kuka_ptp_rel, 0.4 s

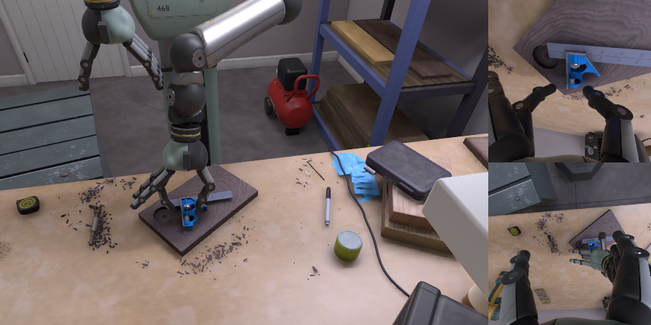R joints 131 24 -114 92 -84 37 62, 541 -146 294, 0 0 -100, 0 100 0, 126, tips 0 -75 145, 23 74 147, 0 74 147, -23 74 147. L joints 93 2 -101 61 -65 -6 59, 693 -50 69, 34 -13 -93, 3 99 -13, 42, tips 0 30 145, 23 -103 129, 0 -29 147, -23 -102 129. Torso joints 773. Camera 1225 -21 632, -75 14 -65, 18 98 0

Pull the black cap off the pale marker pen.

R: PTP_REL {A1 -0.02, A2 -0.05, A3 -0.03, A4 -0.11, A5 -0.01, A6 0.03, A7 -0.07}
L: PTP_REL {A1 2.36, A2 0.19, A3 1.81, A4 0.48, A5 -2.79, A6 1.08, A7 0.34}
L: GRIP(42.3)
